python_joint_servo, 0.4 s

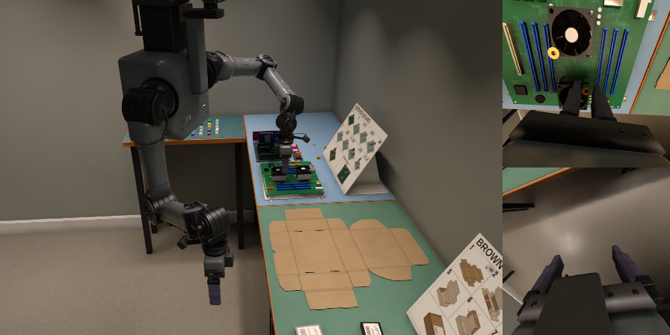R joints -3 -5 39 121 -5 -115 -48, 313 -447 99, 0 0 -100, 24 -97 0, 94. L joints 68 68 -95 121 -72 -20 -27, 335 325 86, 0 0 -100, 22 -97 0, 23. Torso joints 498. Base. Camera 656 -1265 897, -25 86 -45, 96 28 -1
right.servo_j([-0.050, -0.090, 0.676, 2.112, -0.093, -2.014, -0.838])
right.gripper.move(0.094)
left.servo_j([1.192, 1.189, -1.657, 2.114, -1.256, -0.342, -0.470])
left.gripper.move(0.023)
torso.move(0.498)
base.move(0.000, 0.000, 0.000)

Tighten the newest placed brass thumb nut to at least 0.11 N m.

right.servo_j([-0.049, -0.090, 0.676, 2.112, -0.093, -2.015, -0.838])
left.servo_j([1.152, 1.192, -1.608, 2.116, -1.271, -0.351, 0.421])
